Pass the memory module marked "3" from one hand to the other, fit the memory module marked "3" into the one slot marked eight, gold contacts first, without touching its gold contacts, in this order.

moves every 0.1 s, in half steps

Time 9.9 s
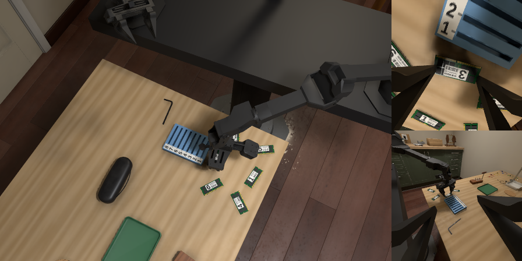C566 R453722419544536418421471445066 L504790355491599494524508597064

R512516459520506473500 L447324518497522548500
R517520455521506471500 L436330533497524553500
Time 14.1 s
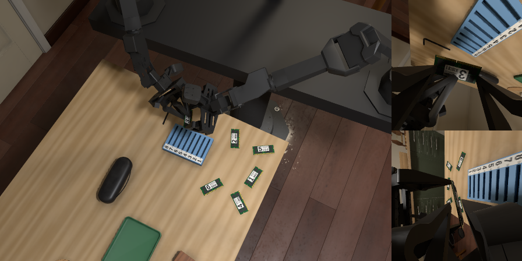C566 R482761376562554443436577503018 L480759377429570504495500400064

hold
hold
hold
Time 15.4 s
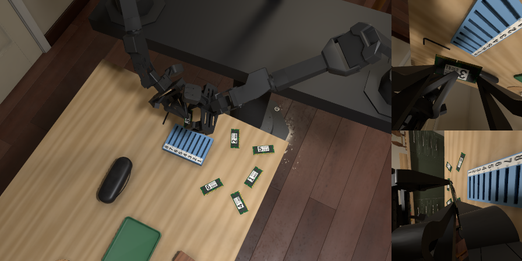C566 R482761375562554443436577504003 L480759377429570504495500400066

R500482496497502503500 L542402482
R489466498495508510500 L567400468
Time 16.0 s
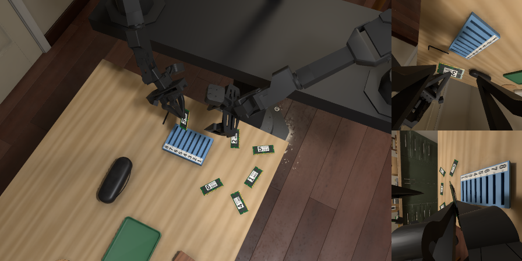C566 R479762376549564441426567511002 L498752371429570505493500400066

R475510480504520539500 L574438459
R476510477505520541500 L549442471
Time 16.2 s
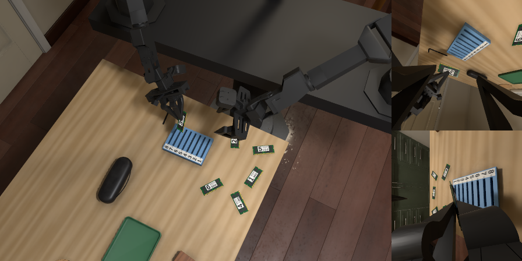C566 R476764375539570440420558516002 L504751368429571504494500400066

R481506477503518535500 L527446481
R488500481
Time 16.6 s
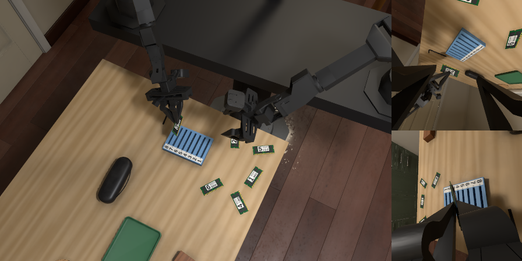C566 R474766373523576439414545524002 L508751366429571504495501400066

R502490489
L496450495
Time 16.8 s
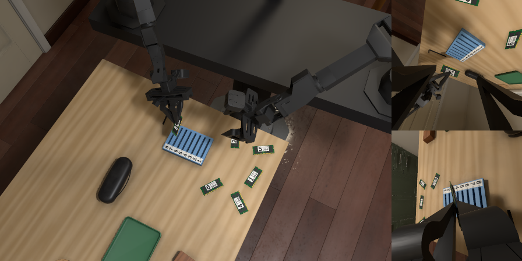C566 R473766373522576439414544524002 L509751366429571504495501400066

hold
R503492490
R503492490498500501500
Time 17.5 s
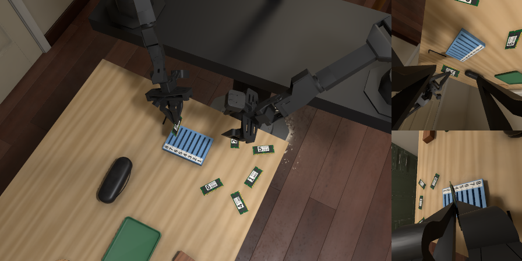C566 R473767373521576439413544524002 L509751366429571504495501400066

R501504491500506511500
R500512494504506516500
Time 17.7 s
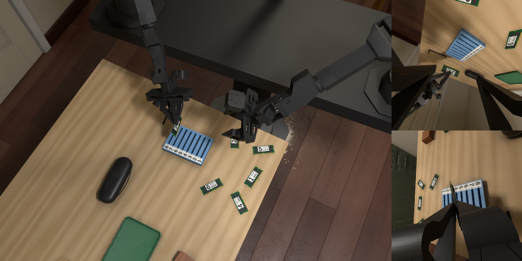C566 R473767373519577439413542525002 L509751366429571504495501400066

R496522495507510525500
R491532493510514532500
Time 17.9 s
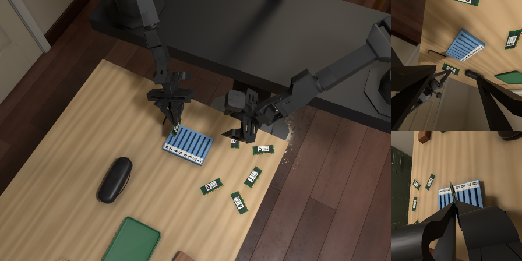C566 R472769373513578439411536527002 L509751366429571504495501400066

R487540494512520538500
R485544495514522542500
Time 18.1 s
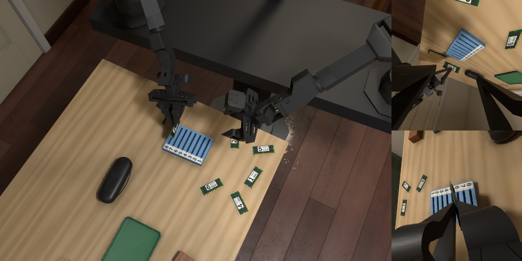C566 R471772373503581442409526532002 L509751366429571504495501400066

R487544494511520541500
R492540495510516537500
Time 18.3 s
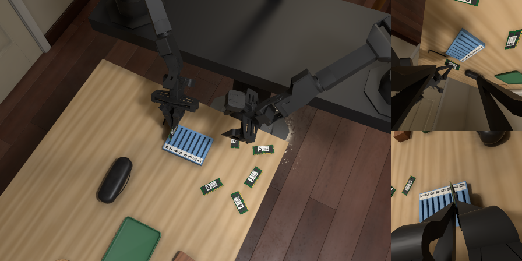C566 R470777373490583446409514538002 L509751366429571504495501400066

R495532498507512525500
R501524502
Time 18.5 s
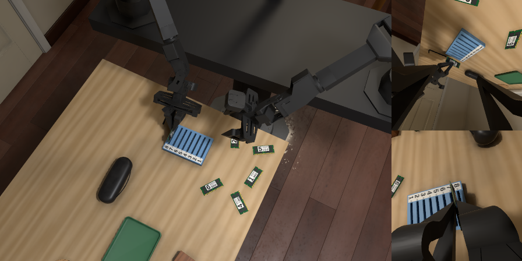C566 R469780373481583448409505542002 L509751366429571504495501400066

R503514503502502506500
hold
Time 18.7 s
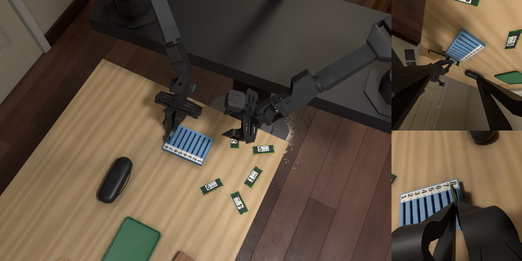C566 R469782374478584450410502543002 L509751366429571504495501400066

hold
R504494494
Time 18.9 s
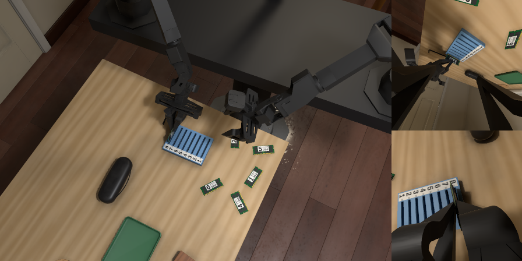C566 R469783374478584450410502543002 L509751366429571504495501400066

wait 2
R505492490496500501500
R505494490494500502500
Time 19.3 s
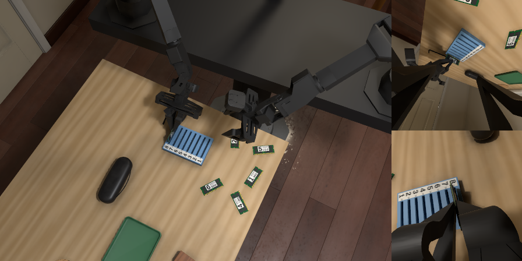C566 R469783374478584450410502543002 L509751366429571504495501400066

R505498492
R507502495496498501500
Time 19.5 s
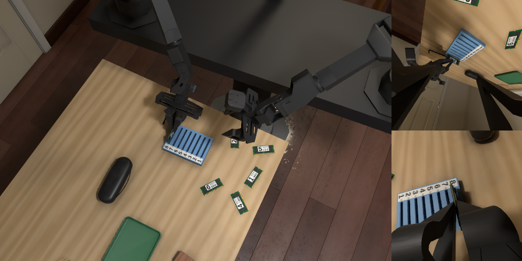C566 R469783374477583450410502543002 L509751366429571504495501400066

R506504498
R504504500500498500500
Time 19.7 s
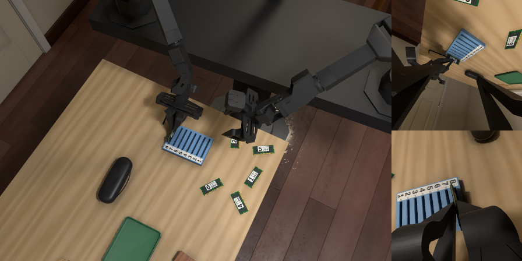C566 R469784374477583449410501543002 L509751366429571504495501400066

R504504500
R506506500
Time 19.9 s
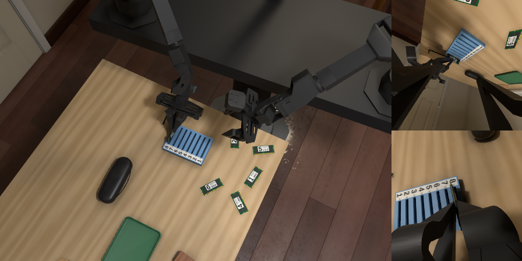C566 R469784374477583449410501543002 L509751366429571504495501400066

R507504495503500497500
R506502487504500494500
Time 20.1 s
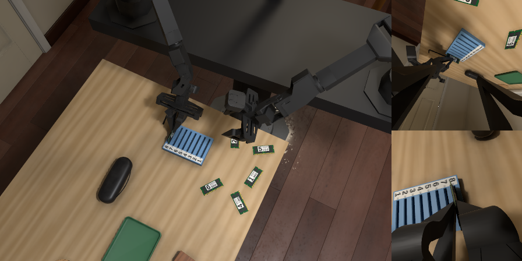C566 R469785375477584450410501543002 L509751366429571504495501400066

R506502483508500493500
R504502481509500490500
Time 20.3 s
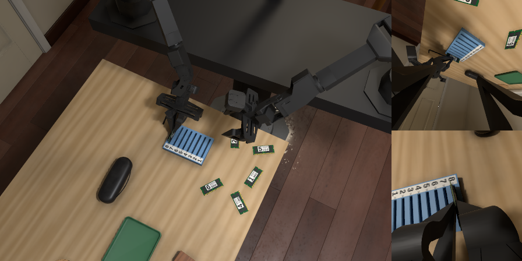C566 R469786374478585452410500543002 L509751366429571504495501400066

R504504488508500493500
R502506493
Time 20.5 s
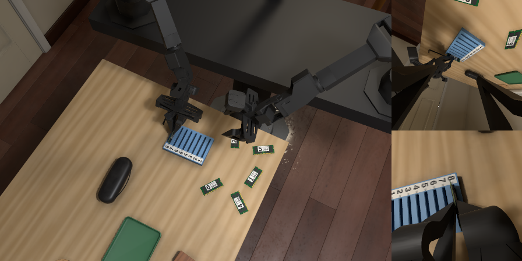C566 R469787374479587455409500543002 L509751366429571504495501400066

hold
hold
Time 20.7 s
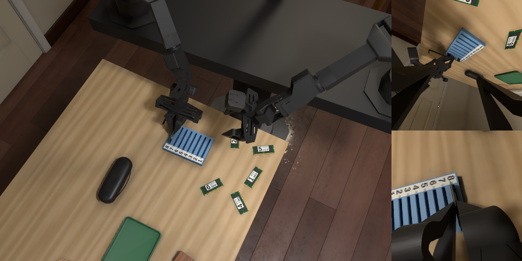C566 R469787374480587456410501543003 L509751366429571504495501400066

hold
R502500495499500498523
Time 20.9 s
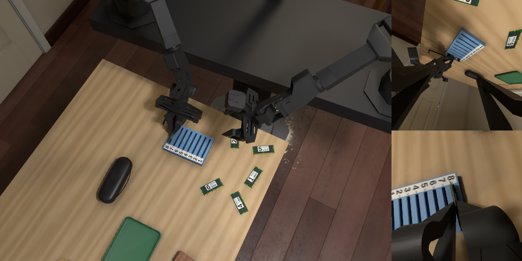C566 R469787374480587456410501543008 L509751366429571504495501400066

R502488495
R507448495495500498500
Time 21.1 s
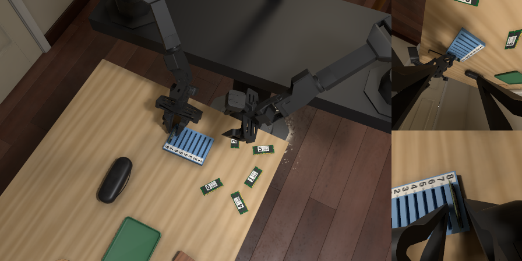C566 R469788374480588456410501543026 L509751366429571504495501400066

R513408499492500497500
R518374513
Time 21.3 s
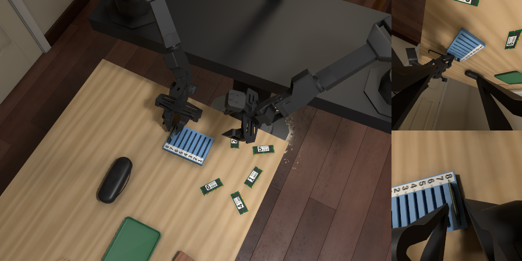C566 R469785375479588457410500543026 L509751366429571504495501400066

R525352520
R526358529
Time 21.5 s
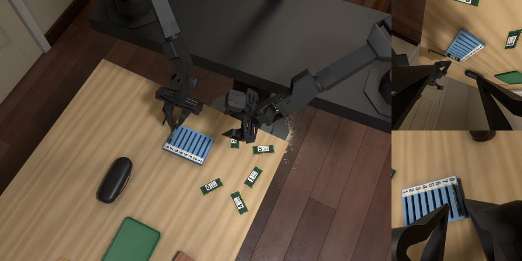C566 R470776377480588456410500543026 L509751366429571504495501400066

R523378532
R517406521
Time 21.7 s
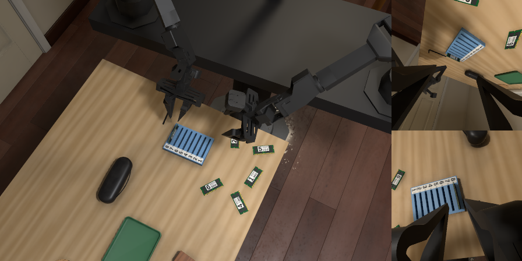C566 R472770380480588456410501543026 L509751366429571504495501400066

hold
hold
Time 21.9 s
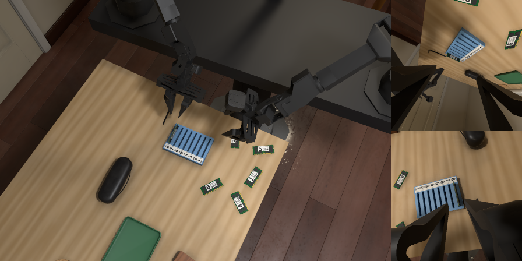C566 R472767382480588456410501543026 L509751366429571504495501400066

R505460496
hold
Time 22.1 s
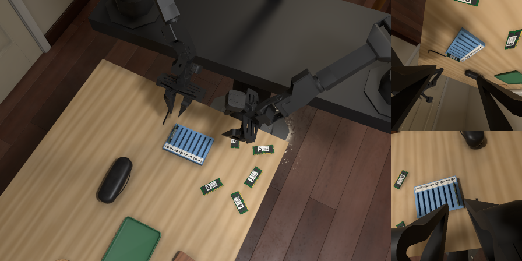C566 R472767382480588456410501543026 L509751366429571504495501400066

hold
R506462493
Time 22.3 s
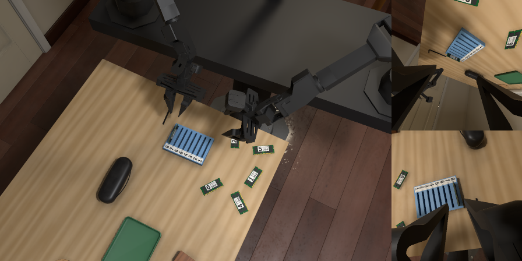C566 R472767382480588456410501543026 L509751366429571504495501400066

hold
hold
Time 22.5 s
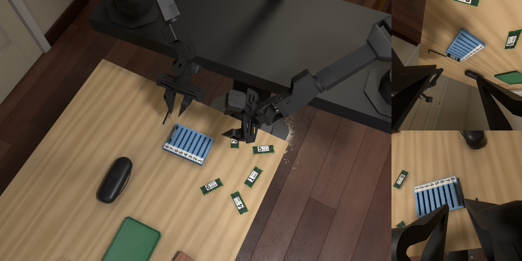C566 R472767382480588456410501543026 L509751366429571504495501400066

hold
hold
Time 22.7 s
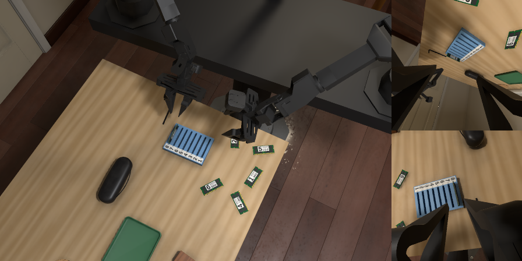C566 R472767382480588456410501543026 L509751366429571504495501400066

done
